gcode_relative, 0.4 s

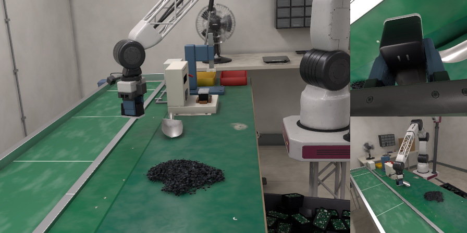R 707 362 110, -1 0 -100, -34 -94 1, 40. Camera 343 1723 479, 16 -95 -28, -99 -15 -6

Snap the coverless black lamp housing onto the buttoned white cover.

G91 G1 X92.3 Y-0.1 Z-2.2 A0.0 B0.0 C0.0 S25.7
